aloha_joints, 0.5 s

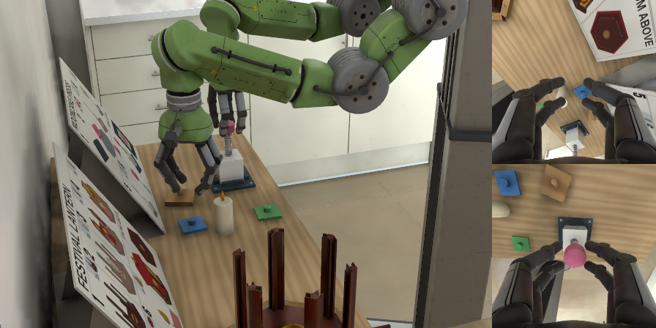R joints -32 -28 71 61 133 130 -134, 392 -1 141, 0 0 -100, 49 -87 0, 33, tips 19 -25 147, 18 24 147, -18 24 147, -18 -25 147. L joints 15 -29 60 80 124 143 -76, 404 285 151, 0 0 -100, 100 -8 0, 27, tips 18 21 146, 18 -22 146, -18 -21 146, -18 21 146. Torso joints 815. Base. Camera 108 1306 721, 16 -88 -45, -99 -17 -3
[0.266, -0.511, 1.050, 1.392, 2.161, 2.500, -1.328, 0.21, 0.018, 0.021, 0.146, 0.018, -0.022, 0.146, -0.018, -0.021, 0.146, -0.018, 0.021, 0.146, -0.565, -0.494, 1.244, 1.063, 2.316, 2.273, -2.341, 0.26, 0.019, -0.025, 0.147, 0.018, 0.024, 0.147, -0.018, 0.024, 0.147, -0.018, -0.025, 0.147, 0.815, 0.000, 0.000, 0.000]

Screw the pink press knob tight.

[0.266, -0.511, 1.050, 1.392, 2.161, 2.500, -1.328, 0.21, 0.018, 0.021, 0.146, 0.018, -0.022, 0.146, -0.018, -0.021, 0.146, -0.018, 0.021, 0.146, -0.565, -0.494, 1.245, 1.063, 2.315, 2.275, -2.340, 0.11, 0.019, -0.014, 0.147, 0.018, 0.014, 0.147, -0.018, 0.014, 0.147, -0.018, -0.014, 0.147, 0.815, 0.000, 0.000, 0.000]
